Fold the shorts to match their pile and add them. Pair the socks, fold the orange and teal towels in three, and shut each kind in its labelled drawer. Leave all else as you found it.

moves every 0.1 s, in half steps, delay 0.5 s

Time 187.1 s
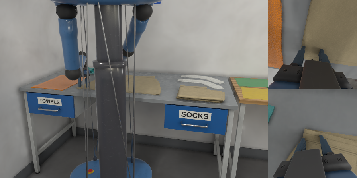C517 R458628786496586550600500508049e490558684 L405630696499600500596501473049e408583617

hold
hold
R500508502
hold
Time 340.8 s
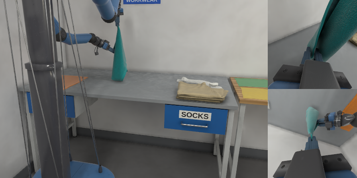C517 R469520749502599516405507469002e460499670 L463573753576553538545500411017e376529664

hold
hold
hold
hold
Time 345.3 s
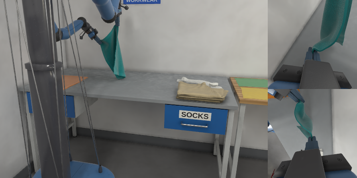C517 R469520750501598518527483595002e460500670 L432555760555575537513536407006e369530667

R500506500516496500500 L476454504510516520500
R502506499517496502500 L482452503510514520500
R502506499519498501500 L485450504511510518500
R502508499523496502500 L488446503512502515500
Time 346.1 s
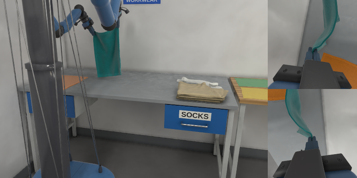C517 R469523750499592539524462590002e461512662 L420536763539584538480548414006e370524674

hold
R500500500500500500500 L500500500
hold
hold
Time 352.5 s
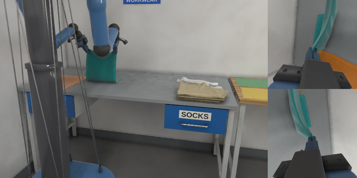C517 R466568719498580560521441578002e454545608 L410568734532580552479559422006e357545636

R488546454 L488546454
R487546452504500499500 L487546452502500499500
R486546454 L487546452504500499500
R488546454504500499500 L488546454
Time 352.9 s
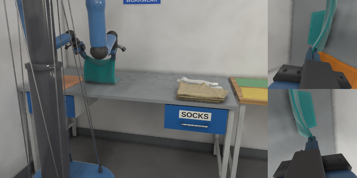C517 R463581708499578562521439577002e452547595 L407580723532578553480561423006e351547624

R487546452 L488548454502500499500
R488546454504500499500 L488548454502500499500
R488546454 L487546452504500499500
R487546452502500499500 L487546452
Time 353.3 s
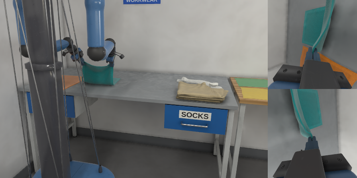C517 R460591697499577564520437575002e450547582 L404591712532577555480562424006e344547613

R487546452504500499500 L488546454504500499500
R488546454 L488546454
R488546454504500499500 L487546452502500499500
R487546452 L487546452501500498500
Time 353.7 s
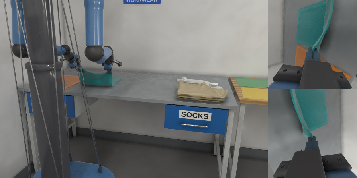C517 R457602687500575566520436574002e450545571 L401602702533576557480564426006e338546604

R487546452502500499500 L487546452503502497500
R487546452504500499500 L487546452
R488544456 L488544456502500499500
R490534463 L490534463
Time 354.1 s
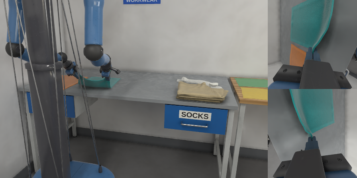C517 R454612676500574567520434573002e450543562 L399612691533574558481566427006e332544598

R493524475502498499500 L495524474502500499500
R497512488 L497512488
hold
hold
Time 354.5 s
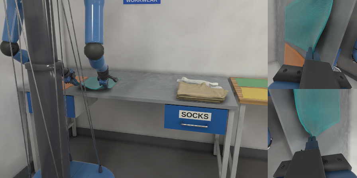C517 R451622665501573569519432571002e452541556 L396622681534573560481568429006e326542596

R500500500
hold
hold
hold
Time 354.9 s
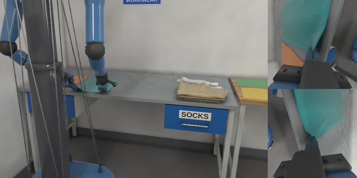C517 R450627661500572570519432571002e453540554 L394627676534572560481568429006e323541597

hold
L501500502
hold
hold
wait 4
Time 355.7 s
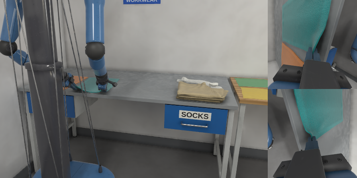C517 R450627661500572569519432571002e453540554 L394627676534572560481568429006e323542597

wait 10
R499498498500502500510 L499498498500500500510
R499496496500502500521 L498496494501500502518
R498494494 L498496492
R498496494 L498496492
hold
R500498500
hold
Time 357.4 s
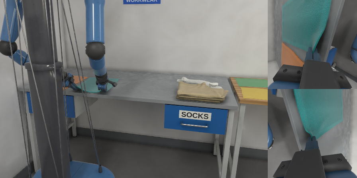C517 R450627661501572569519432571002e454540554 L394627676534572560481568429006e323541597

R499498498500500500504 L498498499500500500503
R499490488498500501500 L495490489
R496478478498500501508 L492478479498500501508
R496466478496500501500 L491466482496500501500
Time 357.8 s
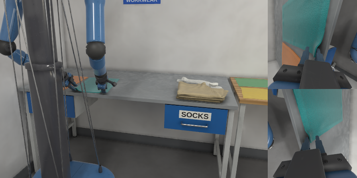C517 R450626660501572569519432570023e454539553 L394626675534572561481568430024e322541597

R502458485496500501512 L489458489494500502507
R509456494494500502500 L484456500494500502500
R515456500494500502515 L478456510494500502503
R521456509494500502500 L473454522494500502500
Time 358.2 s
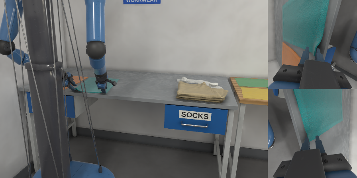C517 R450624658501573569519432571023e455539552 L393625673534572560481568429024e320540596

R523458515494500502500 L470456529496500501500
R521464517496500501500 L474466528496500501500
R516476514 L481476524
R509488510 L490488515
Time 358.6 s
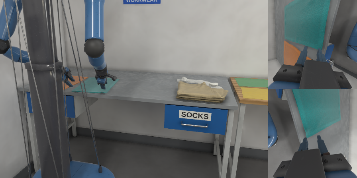C517 R451615655500575566520435574038e454536546 L390615672533575557480565426038e316538592

L497496505500500500503
hold
L500500500
hold
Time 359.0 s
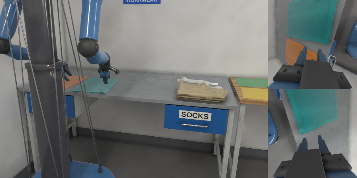C517 R455607658499577563520438576038e446536546 L385608676532577555480562424038e323536582

hold
R502500499498500501500
hold
hold
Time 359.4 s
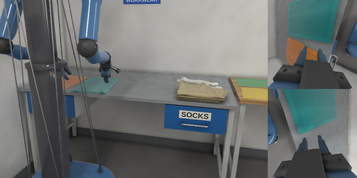C517 R456606659499577563521438576038e445536547 L384606678532578554480562424038e325537581

hold
B498501500
B491503500
B481506500
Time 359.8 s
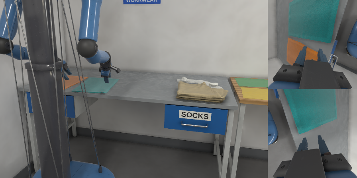C517 R456606659499578563521439576038e445536547 L384606678532577554480562424041e325537581

B471509499
B462512499
B455515500
B450517500
B446518499
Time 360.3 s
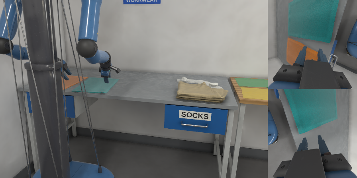C517 R455606658499578563521439576038e444536546 L383606678532578554480562424041e325537580

B444518499
B444518500
B445518500
B448517500
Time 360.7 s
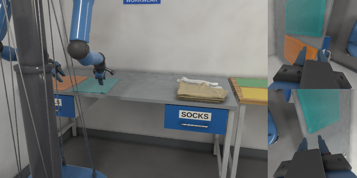C517 R446606644499578563521439576038e435536531 L374606663532578554480562424041e316537566

B453515499
B459513499
B466511500
B475508500
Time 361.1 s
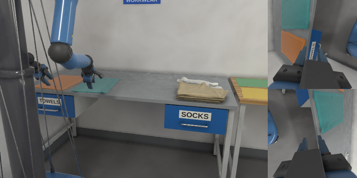C517 R432606622499578563521439576038e421536509 L360606641533577554480562424041e301537544

B485505500
hold
hold
hold
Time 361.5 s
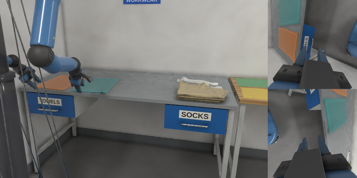C517 R420606602500578563521438576038e408536490 L347606622533577554479562424041e289537525

hold
hold
hold
B500500500
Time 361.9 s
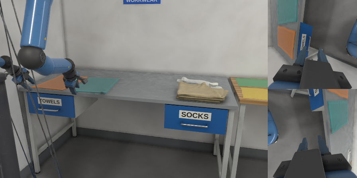C517 R415606595500578563521438576038e404536484 L343606615533577554480562424041e285537518

R500504500 L500504500
R501514504e500514500 L501514504e500514500
R501524504e500526500 L503524503e500526500
R500532500e499534498 L500532500e499536498
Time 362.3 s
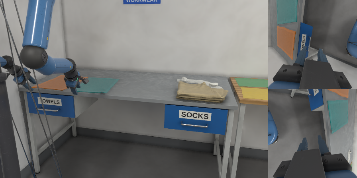C517 R416606597499578563521439576038e404536484 L344606616533578554479562424041e285537519

R499538498e500538500 L499538498e500540500
R499546498e501542502 L499546498e501542502
R500550500e501542502 L500550500e501542504
R500546500e501540502 L501546502e501540502
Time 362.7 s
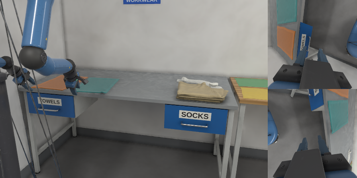C517 R416607596499578563521439576038e404537484 L343608616533577554479562424041e285538519

R500540500e500538500 L501540502e500538500
R500536500e499538498 L500536500e499538498
R500536500e500540500 L499536498e499540498
R500540500e500542500 L499540498e500540500
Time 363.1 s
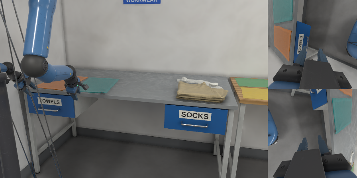C517 R416616596499578563521439576038e404546484 L343616616533577554479562424041e285546519

R500538500e500540500 L500538500e500540500
R500538500e500540500 L500538500e500540500
R500540500e500540500 L500538500e500540500
R500542500e500540500 L500540500e500540500
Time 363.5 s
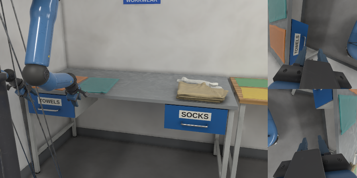C517 R416626596499578563521439576038e404554485 L344626616533577554479562424041e285555519

R500538500e500540500 L500538500e500540500
R500538500e500540500 L500540500e500540500
R500540500e500540500 L500540500e500540500
R500540500e500540500 L500540500e500540500
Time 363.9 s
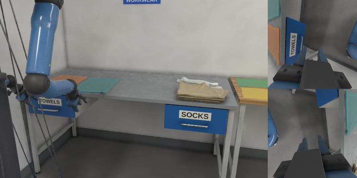C517 R416635596499578563521439576038e404564485 L343635616533577554479562424041e285564519

R500538500e500540500 L500538500e500540500
R500540500e500540500 L500540500e500540500
R500538500e500540500 L500538500e500540500
R500538500e500540500 L500538500e500540500
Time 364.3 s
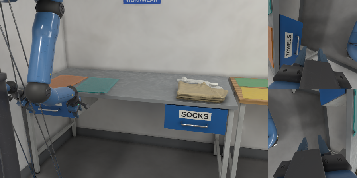C517 R416644596499578563521439576038e404573485 L343644616533577554479562424041e285573519

R500540500e500540500 L500540500e500540500
R500540500e500540500 L500540500e500540500
R500534500e499540498 L500534500e499540498
R500526500e499538496 L500526500e499538496
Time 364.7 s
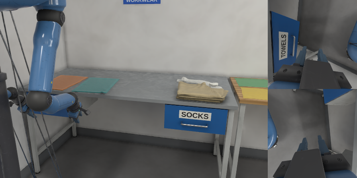C517 R416653596499578563521439576038e404582485 L343653616533577554479562424041e285582519

R500516500e499524496 L500516500e499526498
hold
R500502500
hold
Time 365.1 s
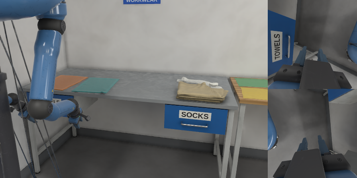C517 R416662596499578563521439576038e404591485 L344662616533577554479562424041e285591519

L500502500
L500502500
R500498500 L501502502
R502482508498500501500 L499498519502498501500
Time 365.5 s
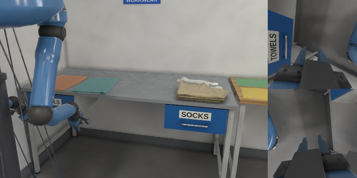C517 R416665596499578563521439576038e404596484 L344666616533577554479562424041e285597519

R505462519 L496496540503498503497
R508440531496500499500 L494494562505496503500
R511424541492500500500 L492492579507494504500
R512418544492502500500 L491490588508494506500
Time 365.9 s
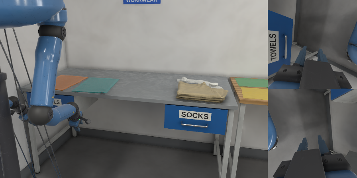C517 R416666596499578563521439576038e404596484 L344666616533577554479562424041e285596519

R512416544492502500500 L491490588507494504500
R511416542494500502500 L490492586507492504500
R511416542494500502500 L492490585508492506500
R510416543492500500500 L492490585508494506500
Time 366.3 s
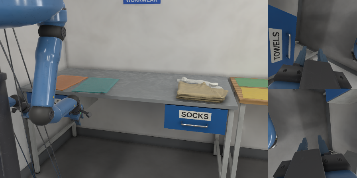C517 R417655601499580561521441578038e404597487 L343665626530576557480564426040e290599522

R510418543492500500500 L492490585507494504500
R509436535494500500500 L492492569507494504500
R506456523 L494494547
R503476510498500501500 L498496521502498501500
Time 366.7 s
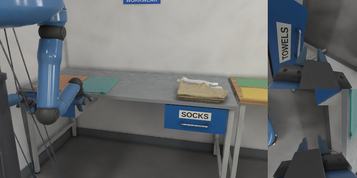C517 R420637611499583556522445581038e406602499 L341663646524574563481567428038e299604534

R501490502 L499498504
hold
hold
hold
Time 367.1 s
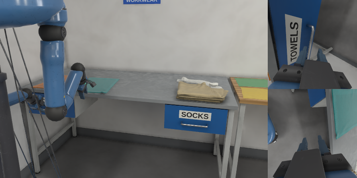C517 R422622619499585552522449583038e409606517 L339661661519571567482570431038e304607546

hold
R500502500 L500498500
R498502501
hold
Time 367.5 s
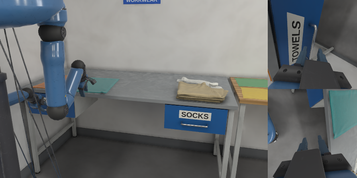C517 R422618620499586551522450584038e410607521 L339661664518571568482571432038e305607549

hold
L502508506500500500496
L504516514500500500494
L506522521
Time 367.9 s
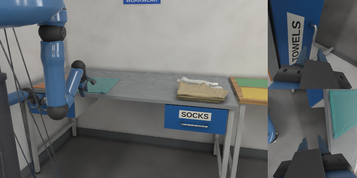C517 R422619620499586551522450584038e410607521 L339661664518571568482571432038e305607549

L507528525500500500497
L507530525
L507528525
R500500500 L506522521
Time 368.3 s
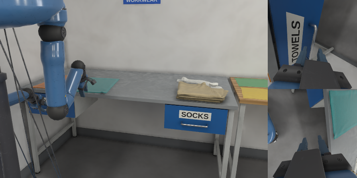C517 R422619620499586551522450584038e410607521 L339662665518571568482571432037e305607549

L504516514
hold
L500502500
L500500500500500500491
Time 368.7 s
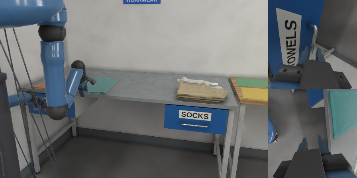C517 R422619620499586551522450584038e410607521 L341668671518571568482571432029e307607556

hold
hold
hold
L500498500500500500480
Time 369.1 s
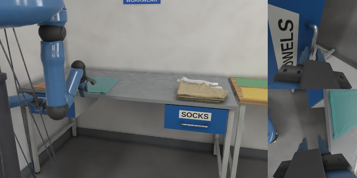C517 R422619620499586551522450584038e410607521 L341671673518571568482571432029e308607560

hold
hold
hold
hold
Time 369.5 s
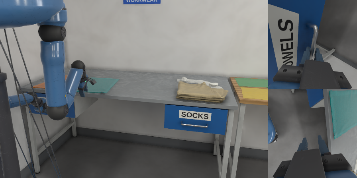C517 R422619620499586551522450584038e410607521 L341671673518571568482571432020e308607560

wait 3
L498504494
L498504492
L497504488
L496504485
L496504485
L496504485
L495504481
L492504471
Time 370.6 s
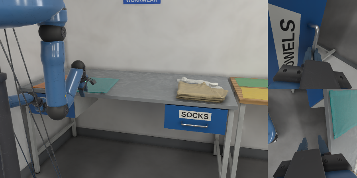C517 R422619620499586551522450584038e410607521 L341671674518570569482571432011e308607560

L490504461
L486504450
L485504444
L485504444
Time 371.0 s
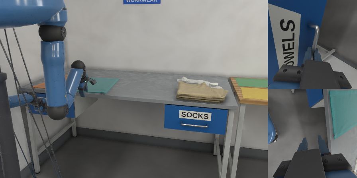C517 R422619620499586551522450584038e410607521 L341671673518570569482571432011e308607559

L485504444
L485502444
L483502445
L483502446
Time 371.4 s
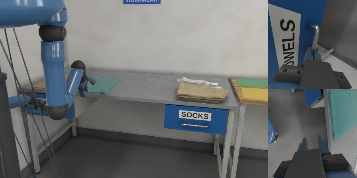C517 R422619621499586551522450584038e410607521 L340671667518570569482571432011e306607553

L483502446
L483502445
L483502445
L483502445
